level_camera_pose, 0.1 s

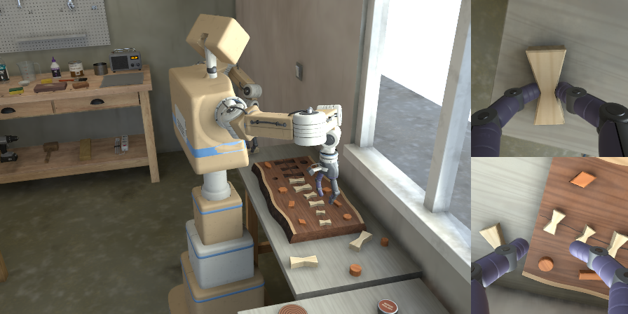R 291 829 1318, 0 100 0, -44 0 90, 40, tips 0 -29 146, 0 28 146. L 44 970 2019, 0 100 0, 54 0 -84, 12, tips 0 13 147, 0 -16 147. Base. Camera 996, -2 45 89, 100 4 0
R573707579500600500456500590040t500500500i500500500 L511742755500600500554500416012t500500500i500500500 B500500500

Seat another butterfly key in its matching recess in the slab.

R573707580500600500456500590040i500500501 L511743755500600500554500416000t500466476i500548463
